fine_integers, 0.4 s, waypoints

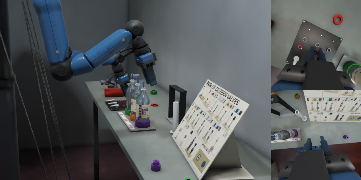R 485 -249 1091, 34 2 -94, 7 -100 0, 32. L 533 366 890, 33 8 -94, 25 -97 1, 16. Base. Camera 49 -1604 1383, 26 94 -23, 97 -26 2
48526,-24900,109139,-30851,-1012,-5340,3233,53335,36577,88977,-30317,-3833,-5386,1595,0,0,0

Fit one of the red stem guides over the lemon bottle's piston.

48542,-24936,109125,-30847,-1013,-5339,3233,57783,25407,97021,-30643,-2440,-5441,1004,-6,-6,-1
